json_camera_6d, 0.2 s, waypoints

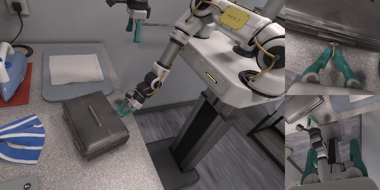R -34 -223 611, -18 72 67, -36 -69 63, 72. L -92 77 704, -71 69 10, -55 -64 54, 2. Camera 584, 18 -72 -67
{"right": {"position": [-0.034, -0.223, 0.611], "rotation": [-0.917, 0.126, -0.379, -0.356, -0.686, 0.635], "gripper": 0.072}, "left": {"position": [-0.092, 0.077, 0.704], "rotation": [-0.435, -0.332, -0.837, -0.548, -0.641, 0.538], "gripper": 0.002}}

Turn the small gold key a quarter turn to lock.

{"right": {"position": [-0.035, -0.222, 0.611], "rotation": [-0.917, 0.125, -0.379, -0.356, -0.687, 0.634], "gripper": 0.072}, "left": {"position": [-0.093, 0.077, 0.705], "rotation": [-0.435, -0.327, -0.839, -0.549, -0.642, 0.535], "gripper": 0.000}}
